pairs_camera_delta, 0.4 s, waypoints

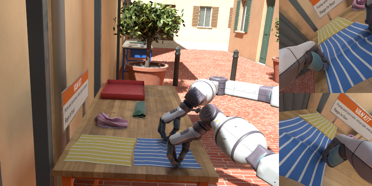R 148 232 1453, -8 96 25, -100 -8 -4, 0, tips 22 53 151, 29 69 154, 6 66 152. L 162 295 1211, -8 97 25, 100 8 3, 0, tips 21 -53 153, 30 -64 155, 6 -59 154. Base. Camera 1459, 4 -97 -26

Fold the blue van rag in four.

R: position x=+11 y=+3 z=+1 rotation rx=+0.2 ry=+0.3 rz=-1.0 grip=+12 thumb thumb_x=-1 thumb_y=-13 thumb_z=+3 index index_x=+0 index_y=+7 index_z=+1 middle middle_x=+0 middle_y=+10 middle_z=+2 | L: position x=+0 y=-8 z=-2 rotation rx=+0.0 ry=+1.3 rz=-1.4 grip=+1 thumb thumb_x=+1 thumb_y=+3 thumb_z=+0 index index_x=+0 index_y=-3 index_z=+0 middle middle_x=+0 middle_y=-7 middle_z=+1 | base forward=+0 left=+0 turn_left=+0.0
